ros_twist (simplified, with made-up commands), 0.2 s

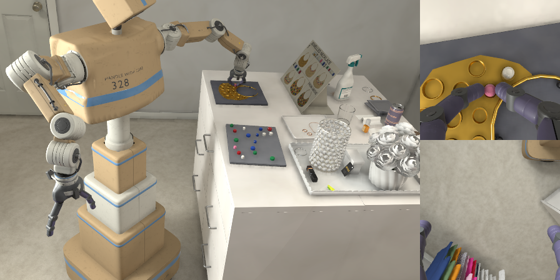R 405 -524 177, 0 0 -100, 0 100 0, 126, tips 0 -74 146, 0 74 147. L 67 821 33, -33 43 -84, 79 61 0, 11, tips 0 14 146, 0 -14 146. Base. Camera 1188 -994 1071, -47 68 -56, 78 62 9

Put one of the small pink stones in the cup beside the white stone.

right_twist: {linear: {x: 0.000, y: 0.000, z: 0.000}, angular: {x: 0.00, y: 0.00, z: 0.00}}
right_gripper: {position: 0.126}
right_thumb: {thumb_x: 0.000, thumb_y: 0.000, thumb_z: 0.000}
right_index: {index_x: 0.000, index_y: 0.000, index_z: 0.000}
left_twist: {linear: {x: -0.001, y: -0.001, z: -0.008}, angular: {x: 0.00, y: 0.00, z: 0.00}}
left_gripper: {position: 0.000}
left_thumb: {thumb_x: 0.000, thumb_y: 0.000, thumb_z: 0.000}
left_index: {index_x: 0.000, index_y: 0.000, index_z: 0.000}
cmd_vel: {linear: {x: 0.000, y: 0.000}, angular: {z: 0.00}}
